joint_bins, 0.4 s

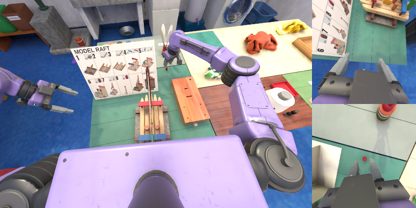R joints 88 22 80 57 -66 -78 26, 681 -139 69, 21 12 -97, 51 -86 1, 33. L joints 115 105 71 118 -26 -108 -40, 360 370 184, 1 -55 -83, -100 -1 0, 84. Torso joints 730. Base. Head -5 65. Camera 111 -5 623, 42 -4 -91, -9 -100 0

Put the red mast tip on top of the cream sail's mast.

128 128 126 129 126 130 130 91 128 128 128 128 128 128 128 229 128 128 128 128 128 128
